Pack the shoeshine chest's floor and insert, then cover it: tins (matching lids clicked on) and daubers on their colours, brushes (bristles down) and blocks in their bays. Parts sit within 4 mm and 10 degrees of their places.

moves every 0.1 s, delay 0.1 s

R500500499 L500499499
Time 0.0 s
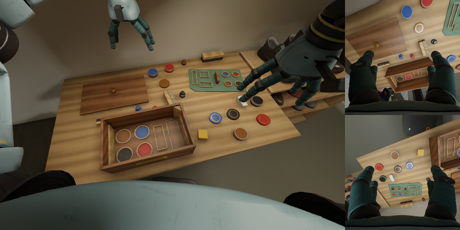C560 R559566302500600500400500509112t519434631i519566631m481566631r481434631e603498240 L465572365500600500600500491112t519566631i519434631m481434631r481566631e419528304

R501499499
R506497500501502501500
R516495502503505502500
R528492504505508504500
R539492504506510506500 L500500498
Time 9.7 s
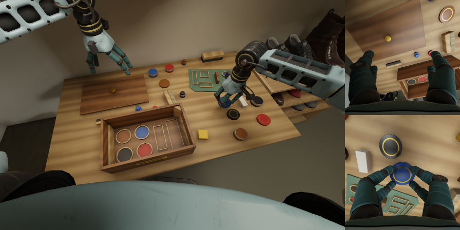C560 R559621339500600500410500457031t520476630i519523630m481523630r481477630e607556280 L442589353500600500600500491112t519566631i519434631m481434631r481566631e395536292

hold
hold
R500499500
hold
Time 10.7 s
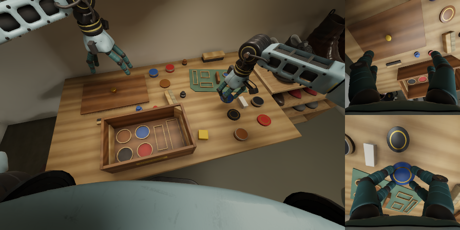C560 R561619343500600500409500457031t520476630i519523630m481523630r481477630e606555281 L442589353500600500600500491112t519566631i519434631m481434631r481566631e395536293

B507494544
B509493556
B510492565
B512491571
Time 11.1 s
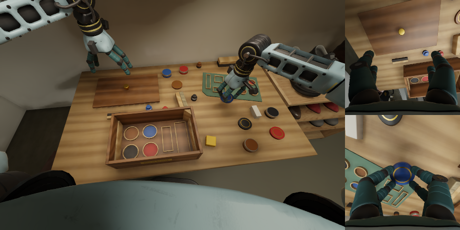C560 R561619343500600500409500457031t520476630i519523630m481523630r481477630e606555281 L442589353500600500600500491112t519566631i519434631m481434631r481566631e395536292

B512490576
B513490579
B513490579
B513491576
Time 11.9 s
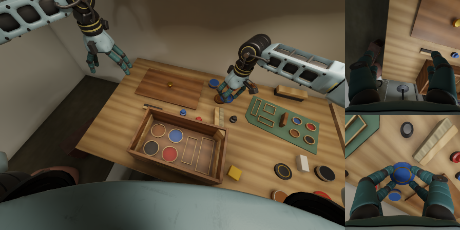C560 R561619343500600500410500457031t520476630i519523630m481523630r481477630e606555281 L442589353500600500600500491112t519566631i519434631m481434631r481566631e395536292

B505496532
B503497519
hold
hold
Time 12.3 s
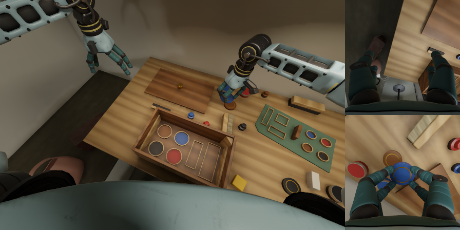C560 R561619343500600500409500457031t520476630i519523630m481523630r481477630e606555281 L442589353500600500600500491112t519566631i519434631m481434631r481566631e395536292

hold
hold
hold
R500499504500497500500
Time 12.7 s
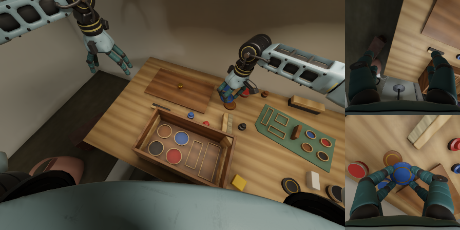C560 R561619343500600500409500457031t520476630i519523630m481523630r481477630e606555281 L442589353500600500600500491112t519566631i519434631m481434631r481566631e395536292

R501497511500492500500
R502495521500481500500
R503494529500470500500
R503494536500459500500
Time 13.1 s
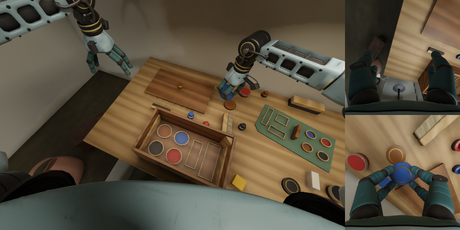C560 R562618349500600500419500441031t520476630i519523630m481523630r481477630e602555284 L442589353500600500600500491112t519566631i519434631m481434631r481566631e395536292

R504495540501452500500
R503496539501454500500
R503499534501460500500
R502503526501471500500
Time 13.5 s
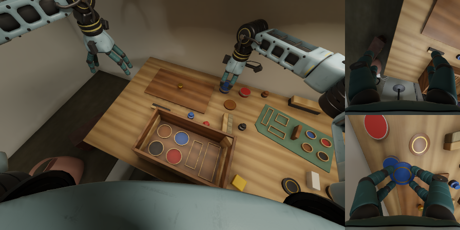C560 R563617363499600499461499408031t520476630i519523630m481523630r481477630e592555292 L442589353500600500600500491112t519566631i519434631m481434631r481566631e395536292

R502507519501480500500
R502511510501489499500
R501512504
R500509500
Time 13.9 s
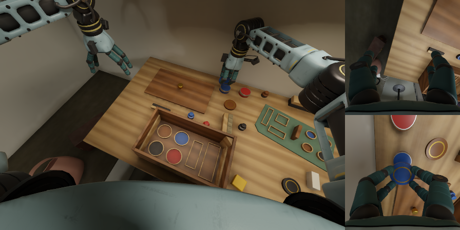C560 R564619368500600499478499403031t520476630i519523630m481523630r481477630e586556294 L442589353500600500600500491112t519566631i519434631m481434631r481566631e395536292

R501504499501500500500
hold
hold
hold
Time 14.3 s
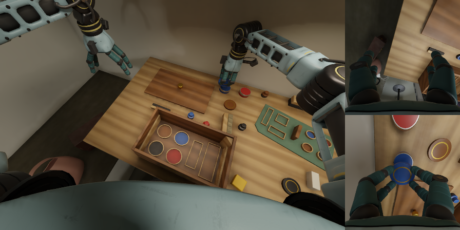C560 R564621368500600500478500402031t520476630i519523630m481523630r481477630e585557295 L442589353500600500600500491112t519566631i519434631m481434631r481566631e395536292

R503501498
R506502497
R510504495
R512506494
R509510495
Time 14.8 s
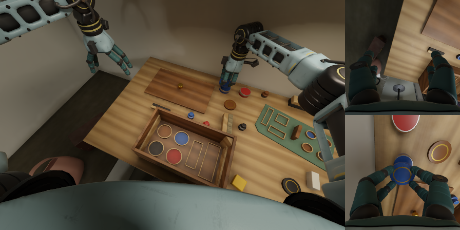C560 R566622368500600500478500402031t520476630i519523630m481523630r481477630e587557294 L442589353500600500600500491112t519566631i519434631m481434631r481566631e395536292

R505513497
R501513498
R500512499
R500510498
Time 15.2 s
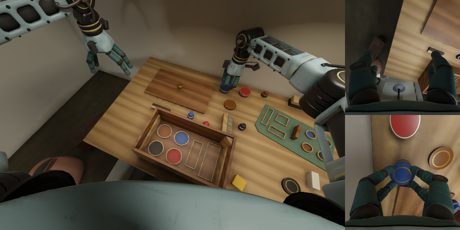C560 R568627367500600500478500402031t520476630i519523630m481523630r481477630e587559293 L442589353500600500600500491112t519566631i519434631m481434631r481566631e395536292

R501508498
R501505498
hold
R500501499
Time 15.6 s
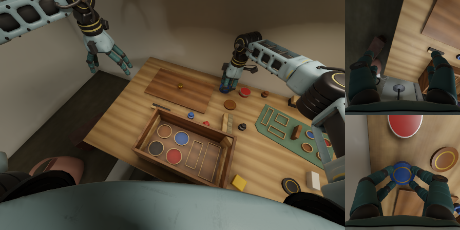C560 R568629367500600500478500402031t520476630i519523630m481523630r481477630e587560293 L442589353500600500600500491112t519566631i519434631m481434631r481566631e395536292

hold
hold
R500504499
R500508499
R500512499
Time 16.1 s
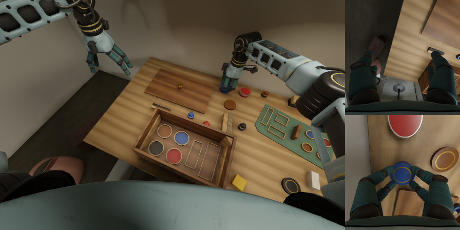C560 R568629367500600500478500402031t520477630i519523630m481523630r481477630e587561294 L442589354500600500600500491112t519566631i519434631m481434631r481566631e395537293

R500515499
R501515499
R501514499i500485496m500486496r500515496
R501507499t499505499i500492498m500493498r500509498
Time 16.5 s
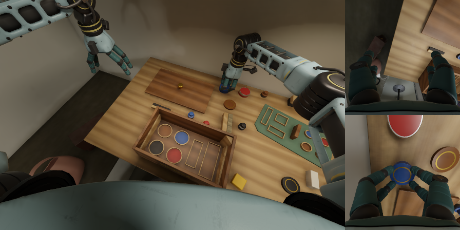C560 R568630368500600501478501402031t520476630i519523630m481523630r481477630e587561295 L442589354500600500600500491112t519566631i519434631m481434631r481566631e396537294

R501501499t499502500i500495500m500496500r500505499
R501499499t499503499i500494499m500495499r500507498
Rt499504499i500492498m500493498r500508498
Rt499505499i500491498m500491498r500509498
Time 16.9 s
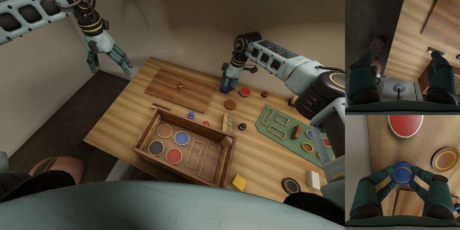C560 R568629367500600500478500402031t519477630i519524630m481523630r481477630e587560293 L442589354500600500600500491112t519566631i519434631m481434631r481566631e395536292

Ri500489497m500490497r500510497
Rt499506499i500488497m500488497r500512497
Rt499508498i500487496m500487496r500513496
Ri500485496m500486496r500514496
Rt499507498i500488496m500488496r500512496
Rt499499500i500497499m500498499r500502499
Rt499491501i500508501m500509501r500491501
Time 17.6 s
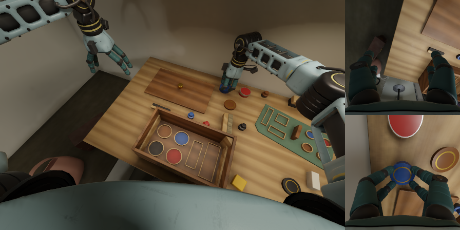C560 R568629367500600500478500402031t519476630i519524630m481523630r481477630e587560293 L442589353500600500600500491112t519566631i519434631m481434631r481566631e395536292

Rt499488501i500513501m500513501r500487501
Rt500488501i500514501m500514501r500487501
Rt500494500i500508500m500508500r500493500
Rt500498500i500503500
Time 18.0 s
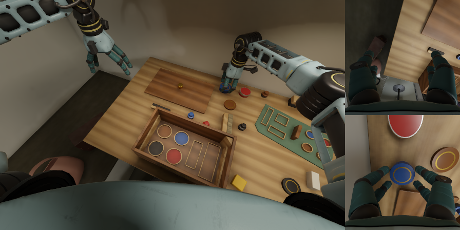C560 R568629367500600500478500402056t519464631i519536631m481535631r481465631e587561293 L442589353500600500600500491112t519566631i519434631m481434631r481566631e395536292

Rm500501500
R500498498
hold
hold
R501499499
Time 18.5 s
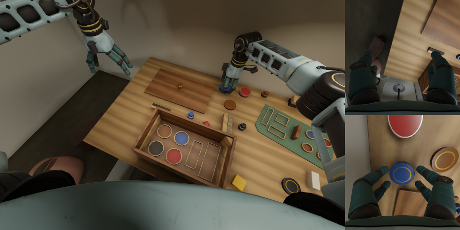C560 R568629367500600500478500402057t518464631i519536631m481536631r481464631e587560293 L442589353500600500600500491112t519566631i519434631m481434631r481566631e395536292

R501500499
R501503499
R500506499
R500508498
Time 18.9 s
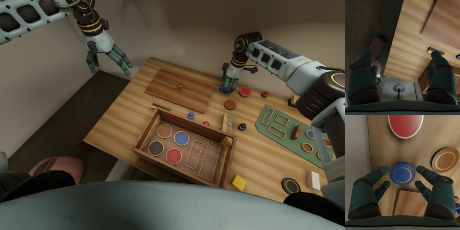C560 R568630367500600500478500402057t518464631i519536631m481536631r481464631e587561293 L442589353500600500600500491112t519566631i519434631m481434631r481566631e395536292

R500508498
hold
hold
hold
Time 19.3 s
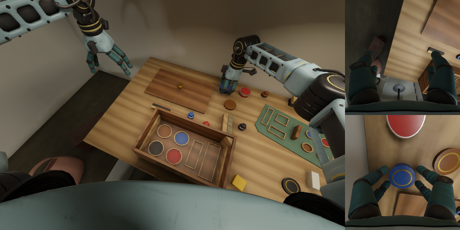C560 R568632367500600500478500402057t518464631i519536631m481536631r481464631e586562293 L442589353500600500600500491112t519566631i519434631m481434631r481566631e395536292

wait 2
Rt500505500i500495500m500495500r500505500
R500500499
Rt500505500i500495500m500495500r500505500
Rt500505500i500495500m500495500r500505500
Rt500505500i500495500m500495500r500505500
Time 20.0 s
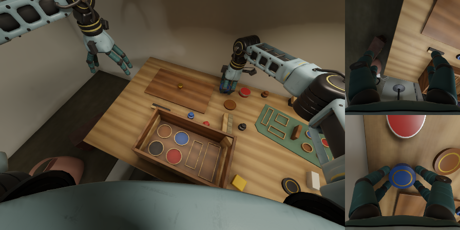C560 R568632367500600500478500402047t518469631i519532631m481532631r481469631e586562293 L442589353500600500600500491112t519566631i519434631m481434631r481566631e395536292

Rt500501500i500499500m500495500r500505500
Rt500509498i500485497m500485497r500514497
Rt500520494i500470490m500471490r500529490
R501495498t500528489i500459481m500460481r500540481
R501490498i500461482m500461482r500539482
R500483498
